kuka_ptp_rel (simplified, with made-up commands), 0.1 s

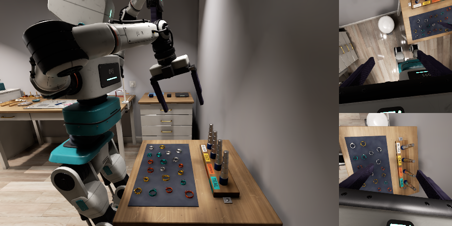R joints 114 46 -92 109 99 -83 -18, 482 -149 246, 30 16 -94, 95 -16 27, 128. L joints 165 18 -125 68 155 -115 42, 340 153 514, 0 0 -100, 0 -100 0, 128. Torso joints 360. Base. Camera 511 -769 420, -12 94 -31, 99 12 -2

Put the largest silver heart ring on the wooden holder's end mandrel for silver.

R: PTP_REL {A1 -1.22, A2 -0.73, A3 0.66, A4 -0.67, A5 1.28, A6 -2.98, A7 1.18}
L: PTP_REL {A1 -0.01, A2 0.02, A3 -0.01, A4 0.07, A5 -0.01, A6 0.05, A7 0.01}
